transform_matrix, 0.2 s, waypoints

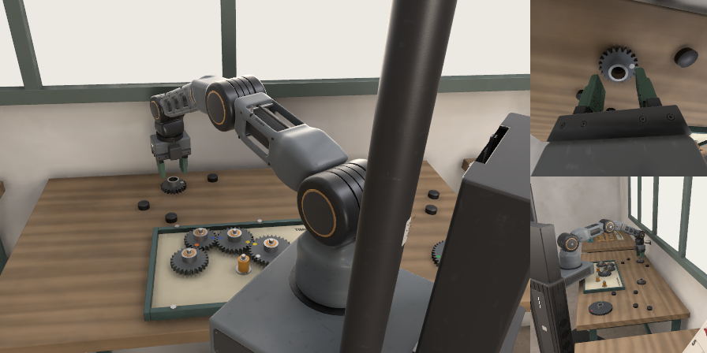R 666 -199 61, 5 -3 -100, -47 -88 0, 49. Base. Camera -193 577 710, 50 -70 -51, -81 -59 2
matrix: 0.882 -0.468 0.053 0.666 -0.467 -0.884 -0.032 -0.199 0.062 0.004 -0.998 0.061; gripper: 0.049
base: 0.000 0.000 0.000

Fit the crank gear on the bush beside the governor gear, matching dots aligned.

matrix: 0.882 -0.468 0.057 0.666 -0.467 -0.884 -0.034 -0.199 0.066 0.003 -0.998 0.061
base: 0.000 0.000 -0.001
